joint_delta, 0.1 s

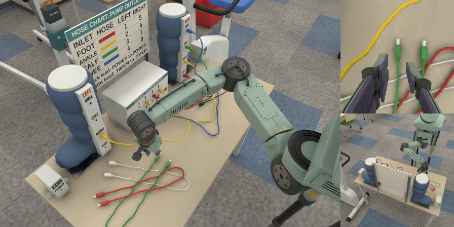R joints 36 104 -96 109 96 -92 157, 682 97 85, 2 -22 -97, -100 -9 0, 27. Torso joints 618. Base. Camera 340 479 913, 37 -54 -76, -81 -58 2

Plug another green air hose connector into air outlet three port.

R503499499501498501498500 B500500500
